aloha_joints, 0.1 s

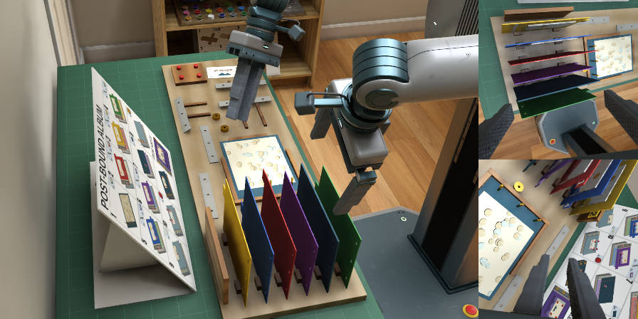R joints 81 31 -82 114 -116 69 -32, 635 3 190, 39 41 -83, 78 33 53, 26. L joints -43 130 37 96 -42 67 -162, 587 328 303, -3 -36 -93, -8 -93 36, 128. Torso joints 750. Base. Camera 959 926 924, -25 -71 -66, -95 31 3
[-0.755, 2.271, 0.653, 1.683, -0.736, 1.177, -2.833, 1.00, 1.417, 0.537, -1.424, 1.984, -2.030, 1.200, -0.558, 0.20, 0.750, 0.000, 0.000, 0.000]

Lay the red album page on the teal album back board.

[-0.755, 2.271, 0.653, 1.682, -0.736, 1.176, -2.833, 1.00, 1.273, 0.518, -1.310, 1.862, -1.844, 0.986, -0.546, 0.20, 0.750, 0.000, 0.000, 0.000]
